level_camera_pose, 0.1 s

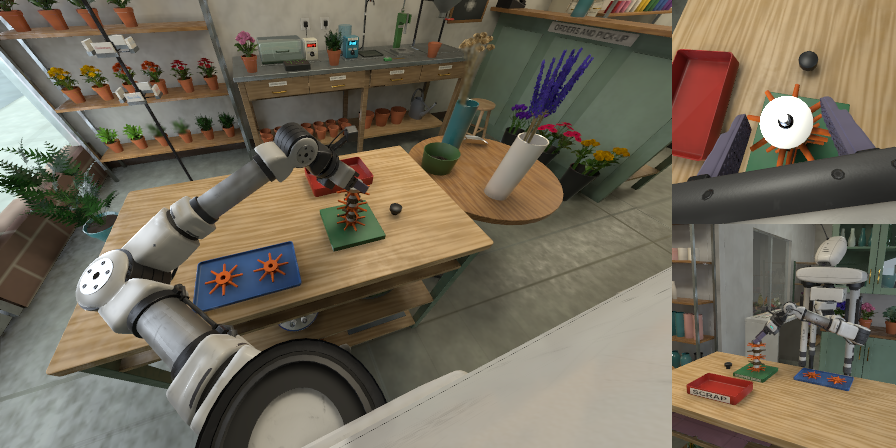R 47 376 489, 54 71 44, 63 0 -77, 70. Base. Camera 560, 0 75 66, 100 0 0
R512594372554571544563500423070 B500500500

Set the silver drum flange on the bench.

R512594372554571544563500423030
